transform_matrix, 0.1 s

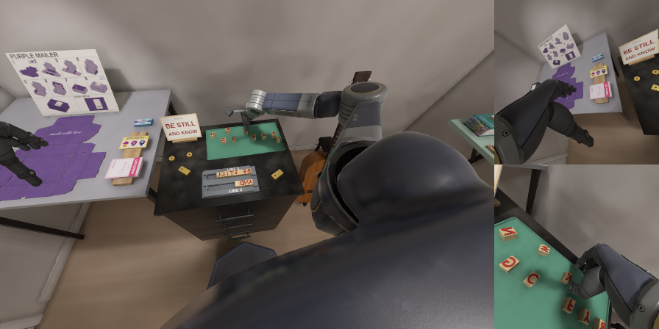R 610 -333 873, 0 0 -100, 97 -25 0, 17, tips 15 24 124, 16 70 125, 7 44 74, -10 40 66, -21 39 59. L 511 264 1141, 0 0 -100, -100 0 0, 96, tips 15 12 123, 21 -106 124, 4 -106 125, -13 -107 122, -28 -104 102. Base. Head -31 57. Camera 94 -36 1447, 47 -28 -84, -51 -86 0
right matrix: 0.253 0.967 -0.001 0.610 0.967 -0.253 -0.001 -0.333 -0.001 0.000 -1.000 0.873; gripper: 0.017; thumb: 0.015 0.024 0.124; index: 0.016 0.070 0.125; middle: 0.007 0.044 0.074; ring: -0.010 0.040 0.066; little: -0.021 0.039 0.059
left matrix: 0.000 -1.000 -0.003 0.511 -1.000 0.000 0.000 0.264 0.000 0.003 -1.000 1.141; gripper: 0.096; thumb: 0.015 0.012 0.123; index: 0.021 -0.106 0.124; middle: 0.004 -0.106 0.125; ring: -0.013 -0.107 0.122; little: -0.028 -0.104 0.102
base: 0.000 0.000 0.000
head: -0.534 0.996

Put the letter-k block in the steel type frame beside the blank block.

right matrix: 0.253 0.967 -0.001 0.609 0.967 -0.253 -0.001 -0.332 -0.001 0.000 -1.000 0.867; thumb: 0.015 0.025 0.124; index: 0.015 0.069 0.125
left matrix: 0.000 -1.000 -0.003 0.511 -1.000 0.000 0.001 0.264 -0.001 0.003 -1.000 1.141
